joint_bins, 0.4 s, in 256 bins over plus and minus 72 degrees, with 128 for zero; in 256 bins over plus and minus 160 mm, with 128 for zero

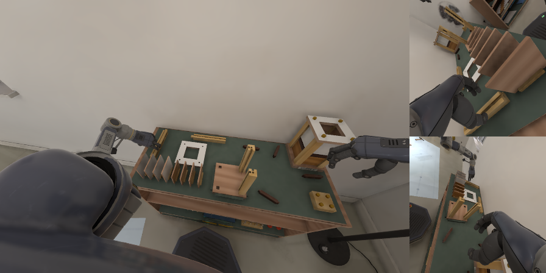R joints 62 74 -54 90 102 -101 -47, 443 -265 387, 0 0 -100, 23 97 0, 44, tips 15 17 124, 24 76 125, 6 76 125, -10 40 66, -21 39 59. L joints 86 50 -65 55 86 -86 -125, 407 510 101, 33 7 -94, -22 98 -1, 48, tips 15 -15 124, 23 -79 126, 7 -78 125, -10 -40 66, -21 -40 59. Torso joints 675. Base. Camera 103 33 753, 59 27 -76, 41 -91 0

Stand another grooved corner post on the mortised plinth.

128 128 128 128 128 128 128 117 128 128 128 128 128 128 128 128 128 128 128 128 128 128 128 125 127 129 119 127 132 122 129 128 128 128 128 128 128 128 128 128 128 128 128 128 128 128 128 128 128 128
